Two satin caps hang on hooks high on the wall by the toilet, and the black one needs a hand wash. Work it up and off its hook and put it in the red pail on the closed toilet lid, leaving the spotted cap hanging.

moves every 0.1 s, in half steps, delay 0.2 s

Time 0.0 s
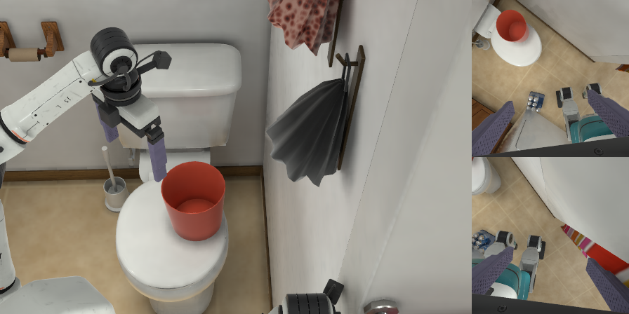C553 R520755328500600500572500431128e518713257 L450734429500600500572500431128e391703398

hold
R500496500 L500496500
R500484500e500484500 L500484500e500484500
R500468500e500466500 L500468500e499466501
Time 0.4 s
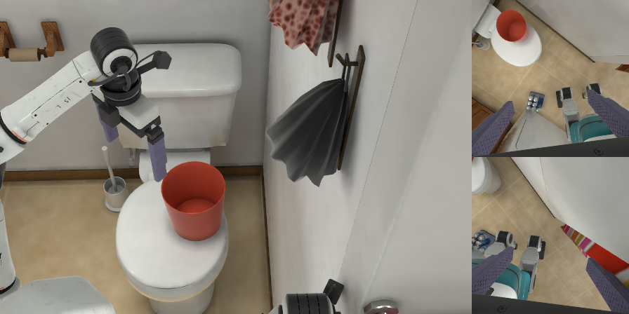C553 R520755328500600500572500431128e518713257 L450734429500600500572500431128e391703398

R500456500e500456500 L500456500e500456500
R500448500e497454503 L500448500e509454495
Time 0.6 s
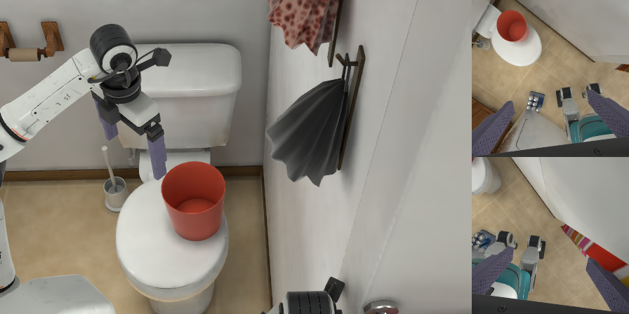C553 R520753328500600500572500431128e518711257 L450733429500600500572500431128e392702398

R500448500e497456503 L500448500e509454492
R500456500e500458500 L500458500e500458500
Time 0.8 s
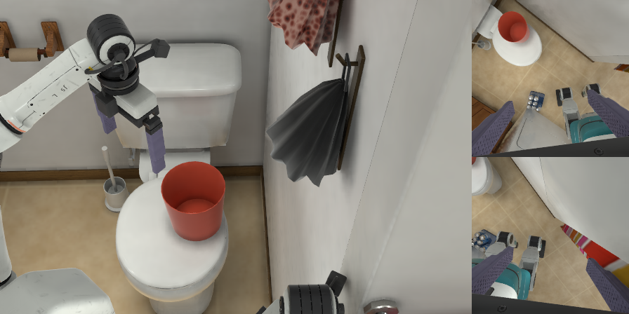C553 R520747328500600500572500431128e518707257 L450726429500600500572500431128e392697398

R500460500e500460500 L500460500e497460503
R500460500e500458500 L500458500e501458499
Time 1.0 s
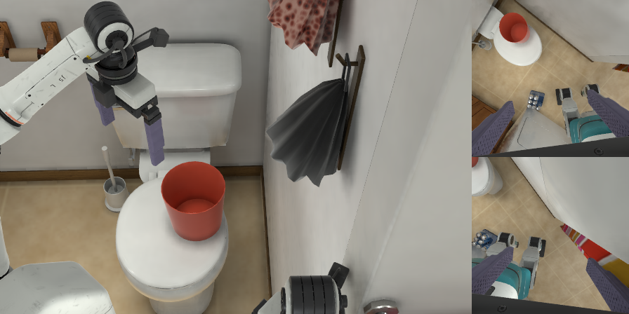C553 R520741328500600500572500431128e518702258 L450721429500600500572500431128e393692397

R500460500e500458500 L500458500e500458500
R500462500e501460499 L500462500e497460506
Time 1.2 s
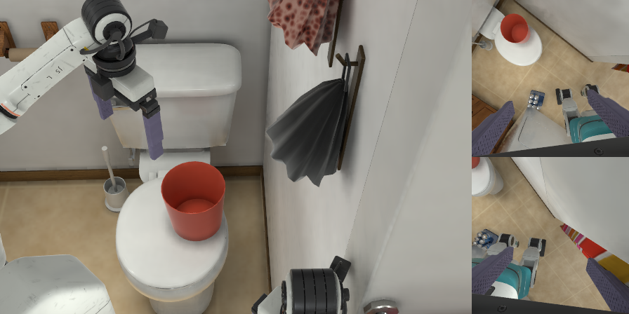C553 R520737328500600500572500431128e518697258 L450716429500600500572500431128e393687398

R500470500e503462497 L500472500e491462505
R500484500e503476497 L500486500e491474503
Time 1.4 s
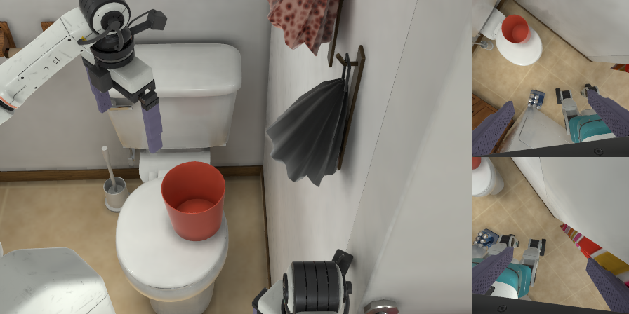C553 R520733328500600500572500431128e518692258 L450713429500600500572500431128e393683398

L500496500
R500500500
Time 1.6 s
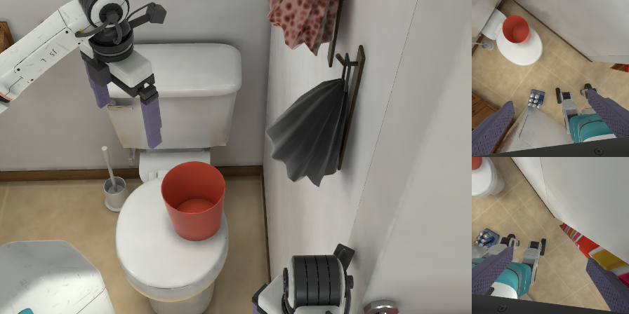C553 R520729328500600500572500431128e518688257 L450709429500600500572500431128e392678398

hold
L500498500
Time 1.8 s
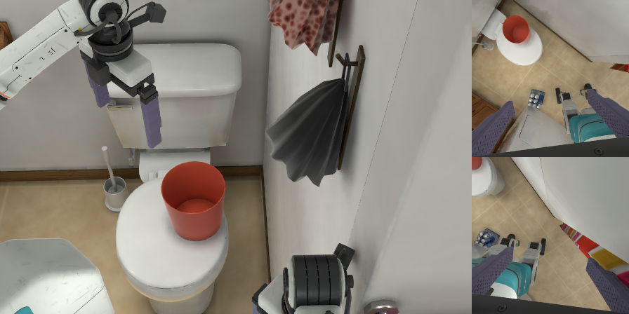C553 R520729328500600500572500431128e518687257 L450709429500600500572500431128e391677398

hold
L506492495502502496500
L516484488505506490496e490502504
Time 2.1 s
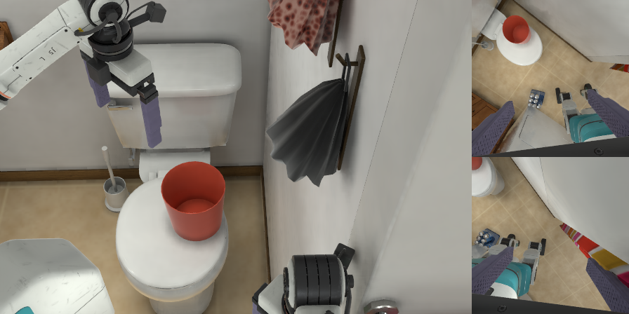C553 R519729328500600500572500431128e518687257 L450709429500600500572500431128e391677398

L529472478508510482500e484504509
L538462473511512476493e481504509
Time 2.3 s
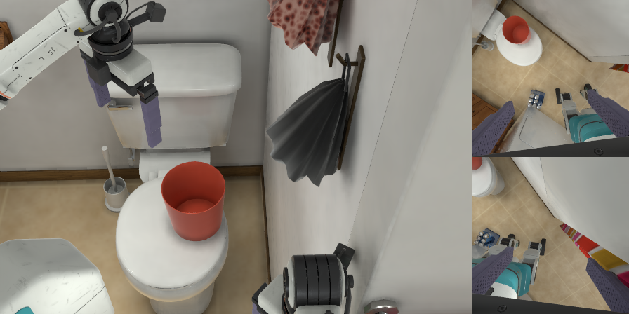C553 R520729328500600500572500431128e518687257 L450708429501600500572500431128e391677398

L544454468512514472500e483504508
L548450463514516471497e486504508
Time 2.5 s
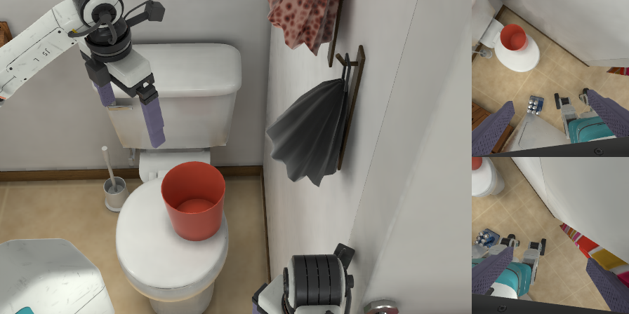C553 R520729328500600500572500431128e518687257 L453706427507600503569497428128e390678399

L548448463512516469500e487504509
L549448462512516469496e491504511
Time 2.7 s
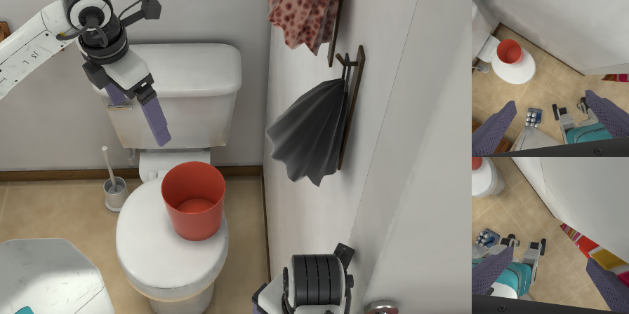C553 R519729328500600500572500431128e518687257 L458701423518598507565494424121e388678400

L549448462512516469500e495506513
L549448462512516469497e498508513
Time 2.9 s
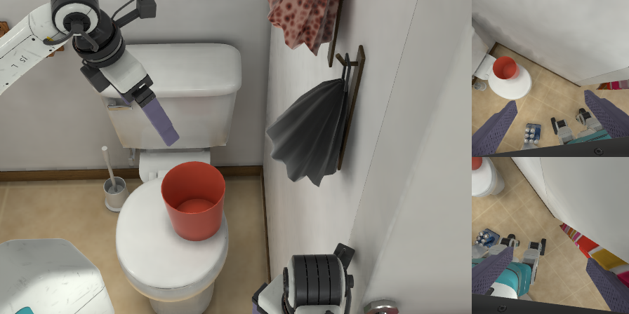C553 R519729328500600500572500431128e518687257 L463695419529595511559491420118e386678401

L549446462514516468500e501508513
L548444461514516468497e504508516
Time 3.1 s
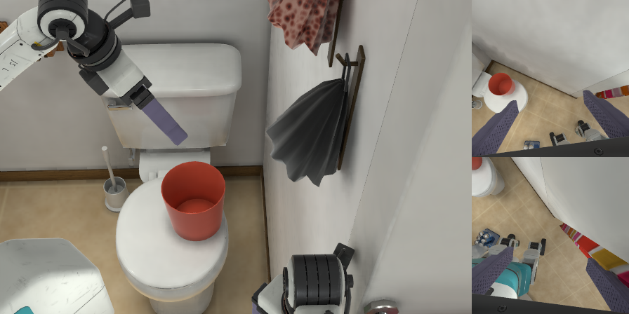C553 R519729328500600500572500431128e518687257 L469689415540590513553489416114e386679402

L548444461512516469500e508508514
L548446461512518469497e509508513
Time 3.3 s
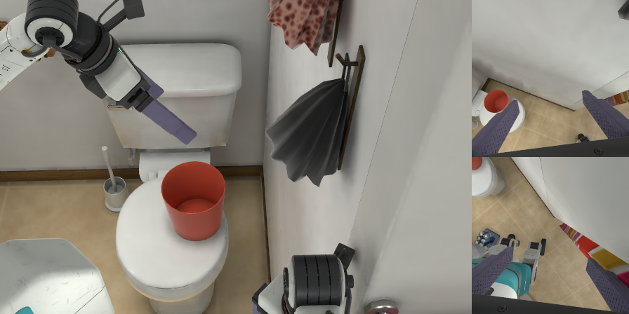C553 R520729328500600500572500431128e518687257 L474683411552584515547488412111e386680403

L547446459514518468500e509508513
L547444459514516468497e511506512
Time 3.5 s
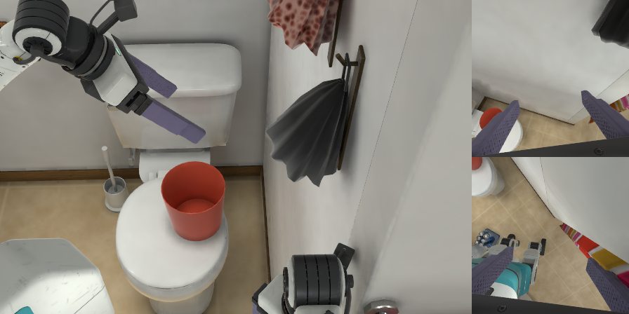C553 R519729328500600500572500431128e518687257 L479677406562577516540487409108e387680404

L547442459514516468500e514506512
L547444459514516468497e517508512
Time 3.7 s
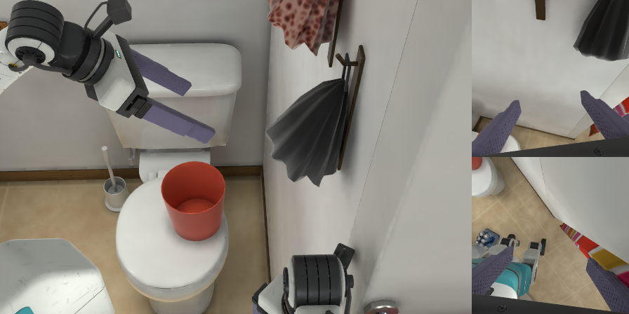C553 R520729328500600500572500431128e518687257 L484671402571568515532488406105e388681406

L545444458512516469500e512506508
L545442458512518469497
